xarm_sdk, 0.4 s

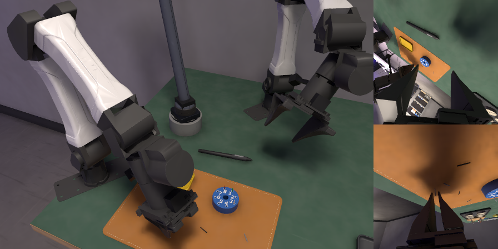R 306 -214 23, 44 14 -89, -30 95 1, 12. L 263 116 119, -1 -59 -81, 65 61 -45, 75. Camera 620 -337 567, -69 38 -62, 50 87 -2
right.set_servo_cartesian([306.1, -213.9, 23.2, 179.6, 27.5, -162.7])
right.set_gripper_position(134)
left.set_servo_cartesian([262.7, 115.7, 119.2, -150.9, 22.0, 144.9])
left.set_gripper_position(847)

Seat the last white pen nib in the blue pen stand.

right.set_servo_cartesian([306.1, -213.9, 23.2, 179.5, 27.5, -162.9])
right.set_gripper_position(4)
